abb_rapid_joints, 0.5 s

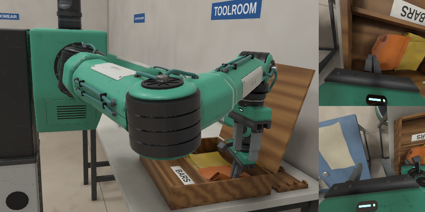R joints 82 80 -75 121 92 -96 40, 453 -422 1094, 0 0 -100, -1 100 0, 60. L joints 75 -21 -96 45 75 -93 69, 579 -199 899, 0 24 -97, 0 97 24, 3. Torso joints 709. Base. Camera 26 -1032 1378, 30 92 -24, 95 -30 4
T_ROB_R: MoveAbsJ [81.6,80.5,-74.8,121.0,91.9,-96.5,39.8], vmax, fine, tool0;
T_ROB_R: g_MoveTo 59.9;
T_ROB_L: MoveAbsJ [74.8,-21.4,-95.8,45.1,74.8,-92.6,68.7], vmax, fine, tool0;
T_ROB_L: g_MoveTo 2.9;
Set_torso [709.4];
Set_base [0.0,0.0,0.0];

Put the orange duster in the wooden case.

T_ROB_L: MoveAbsJ [73.7,-21.7,-94.7,44.3,74.5,-89.7,68.1], vmax, fine, tool0;
Set_base [0.2,-0.1,0.0];
